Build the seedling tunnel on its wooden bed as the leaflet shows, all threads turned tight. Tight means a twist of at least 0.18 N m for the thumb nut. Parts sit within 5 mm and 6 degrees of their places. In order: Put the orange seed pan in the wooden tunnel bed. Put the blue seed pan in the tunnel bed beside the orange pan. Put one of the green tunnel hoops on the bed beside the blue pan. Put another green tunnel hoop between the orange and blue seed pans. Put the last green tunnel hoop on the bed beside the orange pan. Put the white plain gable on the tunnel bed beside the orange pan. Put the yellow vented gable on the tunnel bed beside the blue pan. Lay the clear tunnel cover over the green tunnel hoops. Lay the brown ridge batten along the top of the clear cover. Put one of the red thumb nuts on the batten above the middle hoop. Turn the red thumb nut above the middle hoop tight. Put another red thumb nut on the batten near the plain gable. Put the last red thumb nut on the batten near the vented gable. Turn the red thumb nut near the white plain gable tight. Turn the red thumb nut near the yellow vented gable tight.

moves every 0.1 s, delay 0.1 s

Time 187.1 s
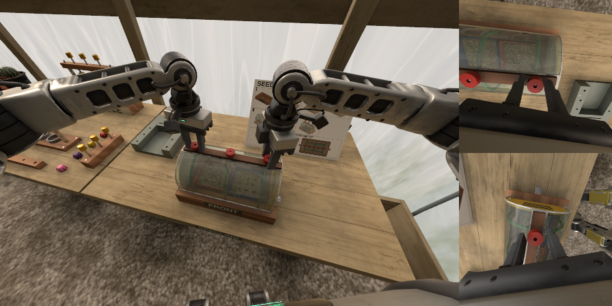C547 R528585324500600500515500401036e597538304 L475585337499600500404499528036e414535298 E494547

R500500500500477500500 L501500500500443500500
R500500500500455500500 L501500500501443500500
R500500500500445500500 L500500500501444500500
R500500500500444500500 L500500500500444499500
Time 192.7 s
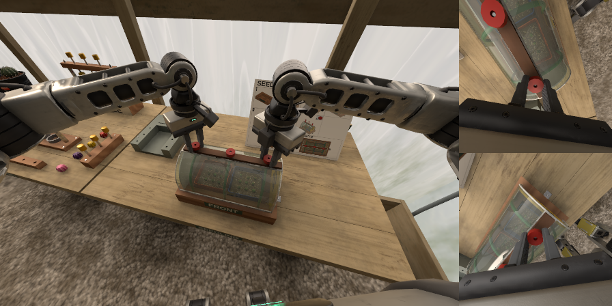C547 R528585324500600500552500415025e597537304 L475585337500600500413500450025e414536298 E494547

R500501500500533500500 L499500500499556500500
R500501500500512500500 L500500500500556501500
L500500500500557501500
L500500500500553500500
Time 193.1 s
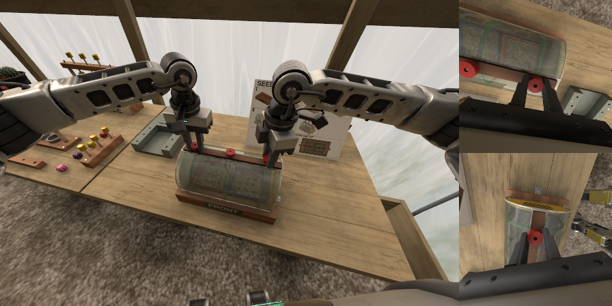C547 R528585324500600500514500401025e597538304 L475586337500600500405499532025e414535298 E494547

L500500500500533500500
hold
L500500500500502500500
hold
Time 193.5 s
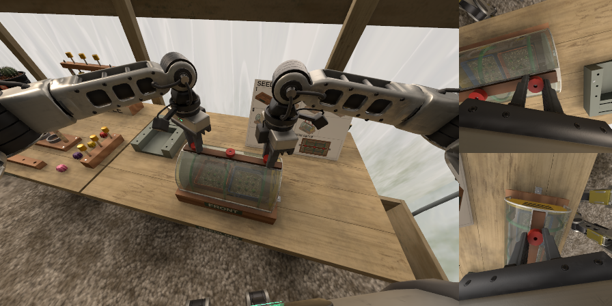C547 R528585324500600500514500401025e597538304 L475586337500600500425500566025e414535298 E494547

hold
R500501500500500500511 L500500500500500500511
hold
R500500500
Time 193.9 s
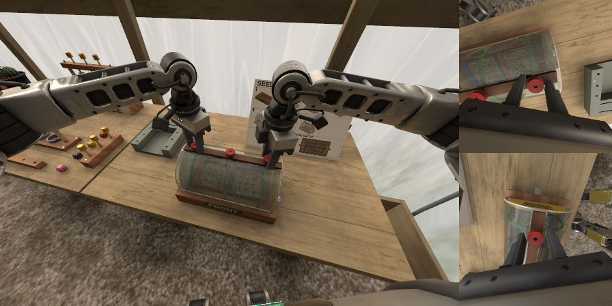C547 R528586324500600500513500401036e597538304 L475586337500600500425500567036e414535298 E494547

R500499500500499500500
L500500500500496500500
R500500500 L500500500500476500500
L500500500500455500500
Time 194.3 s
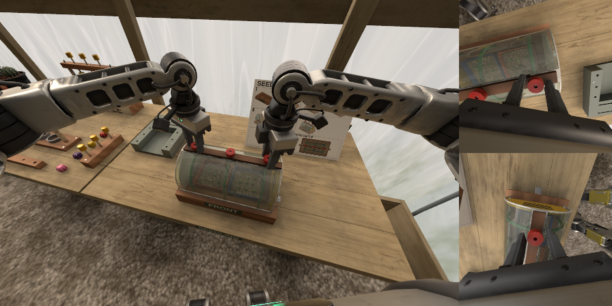C547 R528585324500600500514500401036e597538304 L475586337500600500421500561036e414535298 E494547

L500500500500446500500
R500500500500496500500 L500500500500444500500
R500500500500477500500 L500501500500444500500
R500500500500456500500 L500501500500443500500
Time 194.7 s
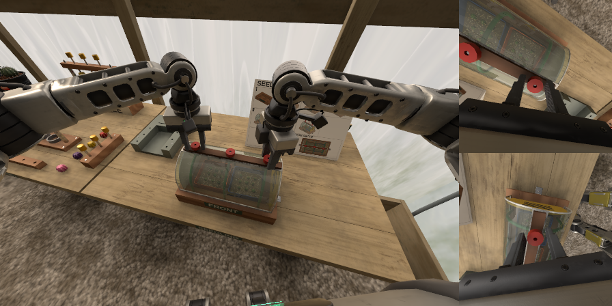C547 R528586324500600500528500404036e597538304 L475586337499600500403499476036e414535298 E494547

R500500500500446500500 L500500500501443500500
R500500500500443500500 L500499500501444500500
R500500500500443500500 L500500500500444499500
R500500500500444500500e500497500 L500500500500443499500
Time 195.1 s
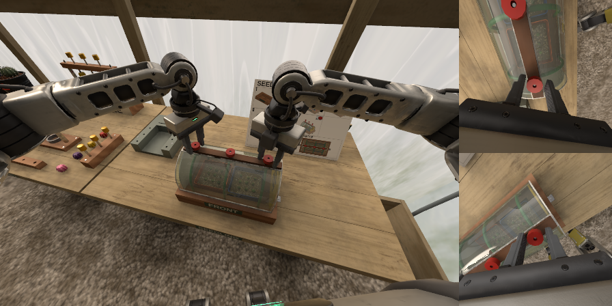C547 R528586324500600500585500447036e597538304 L475586337499600500445500417036e414536298 E494547

R500500500500444500500 L500500500500443500500
R500500500500443500500 L500500500500444500500
R500500500500443500500 L500501500500444500500
R500500500500444500500 L500500500500444500500
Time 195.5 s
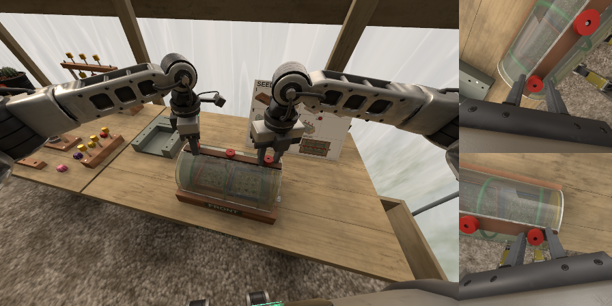C547 R528586324500600500592500538036e597538304 L475586337500600500536500407036e414538298 E494547

R500500500500444500500 L500500500500444500500
R500500500500444500500e501495500 L500500500501443500500
R500500500499443500500 L500500500501443500500
R500500500500443500500 L500500500500444500500
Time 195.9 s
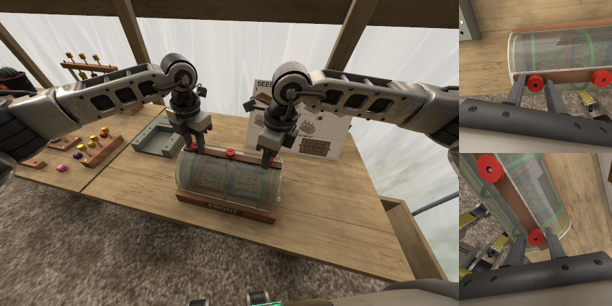C547 R528586324500600500543500590036e597537304 L475586337499600500590501456036e414538298 E494547

R500500500500444500500 L500500500500444500500
R500500500500444500500 L500500500500443500500
R500500500500443500500 L500500500500443499500
R500500500500443500500 L500500500500444500500e500499500
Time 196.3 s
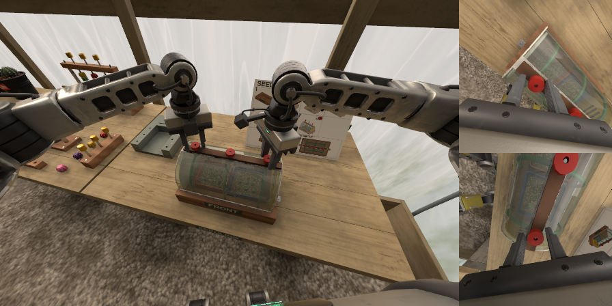C547 R528586324500600500460500592036e597537304 L475586337499600500593500538036e415540298 E494547

R500500500500444500500 L500500500500444500500
R500500500500444500500 L501500500501444500500
R500500500500444500500 L500500500500444500500
R500500500500444500500 L500500500500447500500
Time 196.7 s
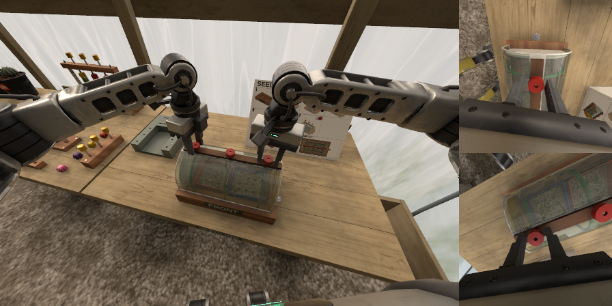C547 R528586324500600500405500531036e597537304 L475586337499600500534500594036e415540298 E494547

R501500500500443499500e501496500 L500500500500467500500
R500500500500443499500 L500500500500488500500
R500500500499444500500
R500500500499448500485 L500500500500500500485
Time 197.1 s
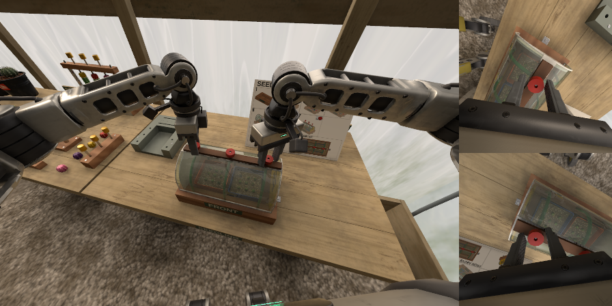C547 R528586324501600500414501450036e597536304 L475586337499600500494500600036e415541298 E494547

R500500500500467500500
R500500500500488500500
R500500500500498500500
R500500500500504500500
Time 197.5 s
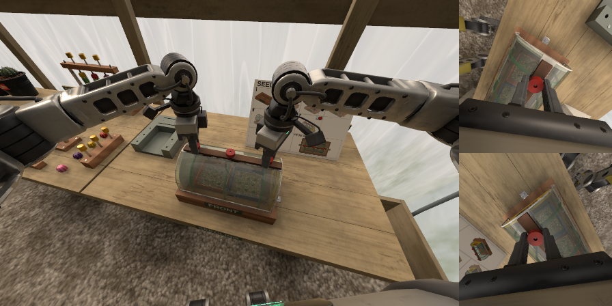C547 R528586324500600500440500420026e597536304 L475586337499600500494500600025e415541298 E494547

R500500500500524500494 L500500499500500500495
R500500500500545500500
R500500500500554500500
R500500500500556500500e500498500 L500500500500504500500
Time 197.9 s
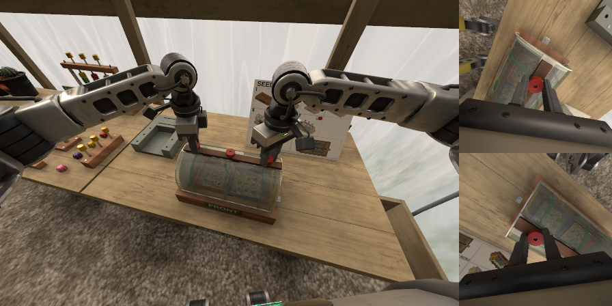C547 R528586324500600500411500454026e597536304 L475586337499600500494500600025e415541298 E494547

R500500500500556500500 L500500500500524500500
R500500500501556500500 L500500500500545500500
R500500500501557500500 L500500500500554500500
R500500500500557500500 L500500500500556500500
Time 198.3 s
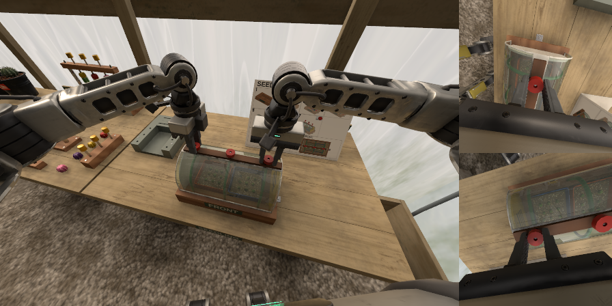C547 R528586324500600500406500535026e597536304 L475586337500600500538500593025e415540298 E494547

R500500500500556500500 L500500499500557500500
R500500500500556500500 L500500499500557500500
R500500499500557500500e500498500 L500501500499556500500
R500500500500557500500 L500501500499556501500
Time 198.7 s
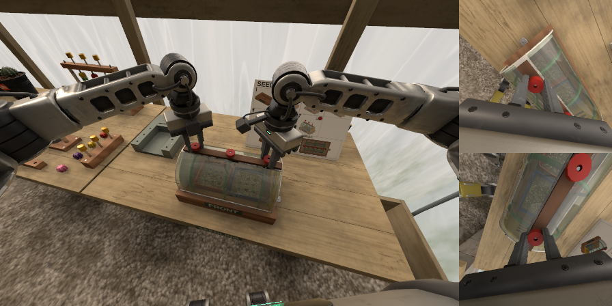C547 R528586324500600500474500597026e597537304 L475586337500600500597500523025e414539298 E494547

R500500500500556500500 L500500499500557501500
R500500500500556499500 L500500499500557500500
R500500500500557499500 L500501499499556500500
R500500500501557500500 L499501500499556501500
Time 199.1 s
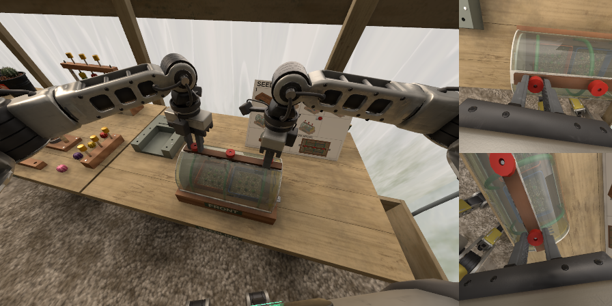C547 R528586324500600499546500589026e597537304 L475586337500600500587500451025e414538298 E494547

R500501500501557500500 L500501499500557501500
R500501500500556500500e500499500 L499501499500557500500
R500500499500556499500 L499501500500556500500
R500501499500557499500 L500501500500556501500
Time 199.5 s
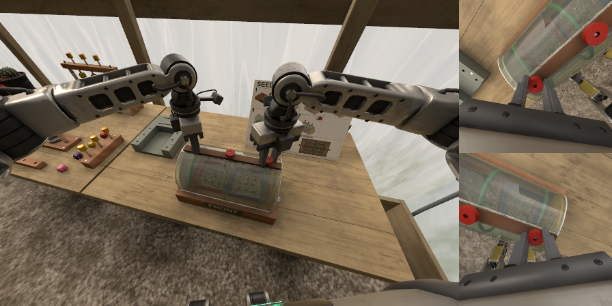C547 R528586324500600500597500524026e597538304 L475586337500600500522500402025e414537298 E494547

R500501499500557500500 L500501500500556501500
R500501500500556500500 L500501500500557500500
R500501500500556500500e501498500 L500501500500557500500
R500501500500557500500 L500501500500556500500
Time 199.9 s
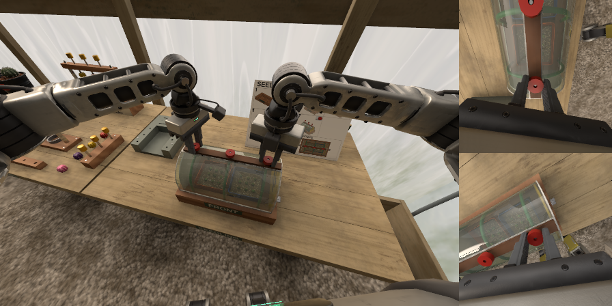C547 R528586324500600500583500444026e597539304 L475586337500600500441500419025e414536298 E494547

R500501499500557500500 L500501500500556500500
R500501499500552500500 L500501500500557500500
R500501500500533500500 L500501500500557500500
L500501500500556500500
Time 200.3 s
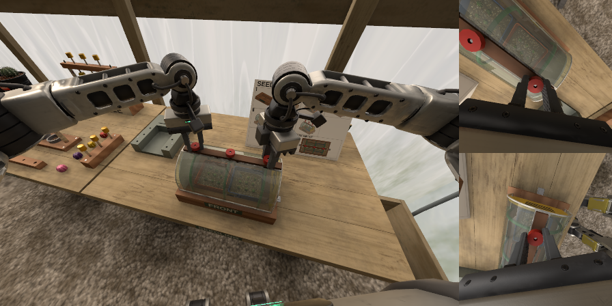C547 R528586324500600500516500401026e597538304 L475586337500600500400500501025e414535298 E494547

L500501500500556500500
R500501500500500500500 L500501500500553500500
L500500500500533500500
L500500500500512500500
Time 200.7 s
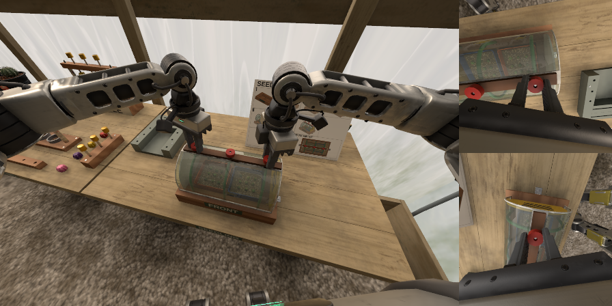C547 R528586324500600500514500401026e597538304 L475586337500600500422500563025e414535298 E494547

hold
hold
R500501500500499500510 L500500500500500500511
hold
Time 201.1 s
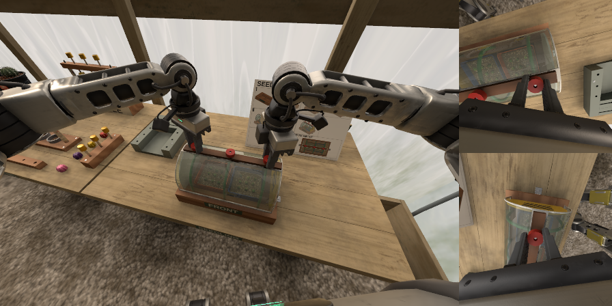C547 R528586324500600500514500401026e597538304 L475586337500600500425500566025e414535298 E494547

hold
hold
L500500500500496500500
L500500500500476500500
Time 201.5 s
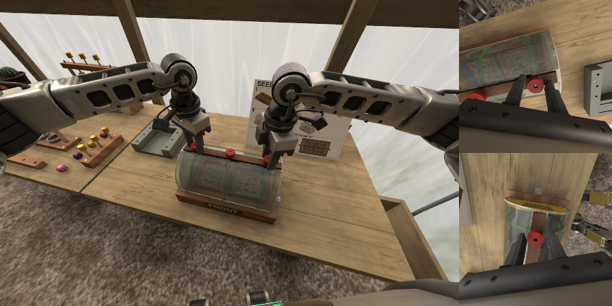C547 R528586324500600500515500401036e597539304 L475586337500600500425500566036e414535298 E494547

L500500500500455500500
L501500500500445500500
R500499500500496500500 L500500500501443500500
R500499500500477500500 L500500500501443500500
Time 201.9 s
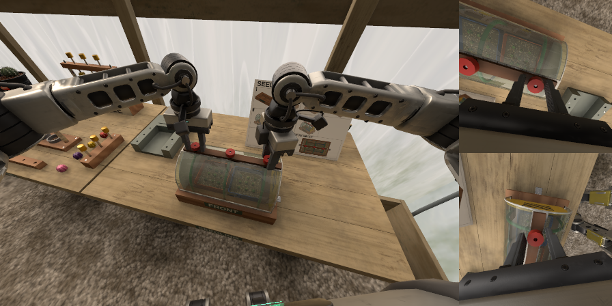C547 R528586324500600500517500401036e597538304 L475586337499600500400499495036e414535298 E494547

R499500500500456500500 L500500500500443499500
R499500500500446500500 L500501500500443499500
R500500500500444500500 L500501500500442500500
R500500500500443500500 L500500500500442500500
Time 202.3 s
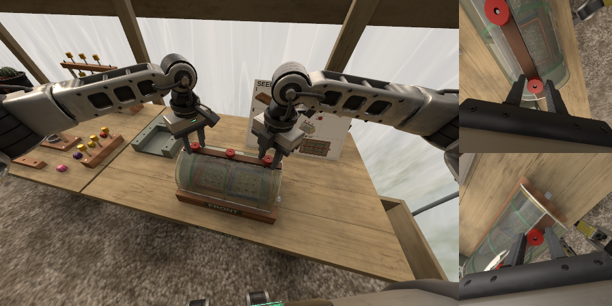C547 R528586324500600500572500430036e597538304 L475586337500600500430500428036e414536298 E494547

R500500500500443500500 L500499500500443500500
R500500500500444500500e501495500 L500500500500443500500
R500500500499444500500 L500500500501443500500
R500500500499443500500 L500500500501443500500
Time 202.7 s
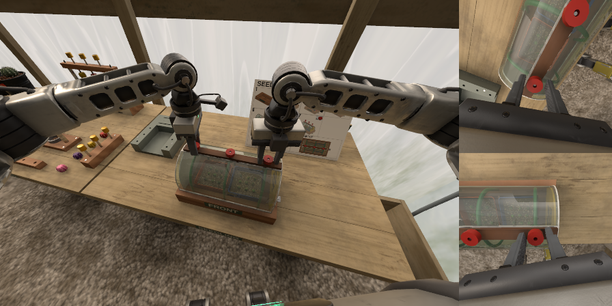C547 R528586324500600500600500507036e597537304 L475586337499600500509500400036e414537298 E494547

R500500500500443500500 L500500500500443499500
R500500500500444500500 L500500500500443499500
R500500500500444500500 L500500500500443500500
R500501500500443500500 L500500500500443500500
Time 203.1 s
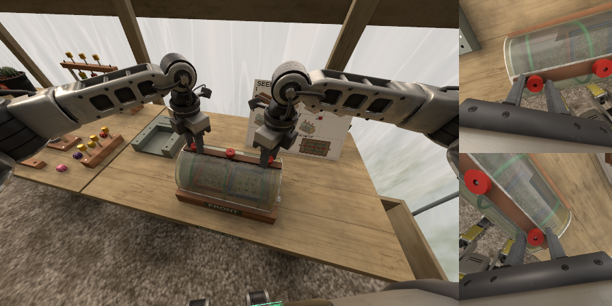C547 R528586324501600500561500580036e597537304 L475586337500600500581500441036e414538298 E494547

R500501500500443500500 L500500500500443500500
R500500500500444500500e500497500 L500500500500443500500
R500500500500444500500 L500501500500443500500
R501500500499444500500 L500500500500442500500
